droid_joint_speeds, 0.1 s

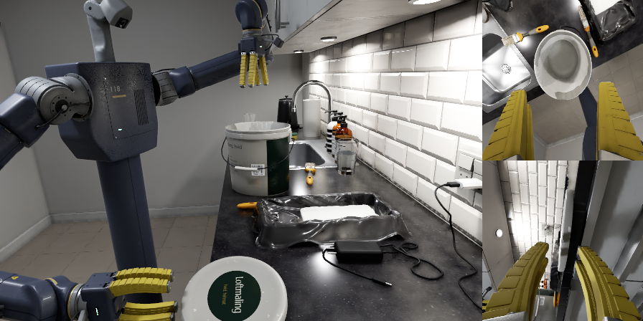R joints -16 55 -12 108 -145 -16 111, 528 -395 12, 90 44 -1, -1 0 -100, 51. L joints 109 45 -76 116 -117 137 27, 458 219 368, 0 0 -100, 3 -100 0, 110. Camera 877 -761 409, -43 86 -27, 90 43 -6

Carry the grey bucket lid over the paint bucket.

[0.26, -0.01, -0.23, -0.09, 0.21, 0.02, -0.21, 0.55, 0.00, 0.00, 0.00, 0.00, 0.00, 0.00, 0.00, 0.00]
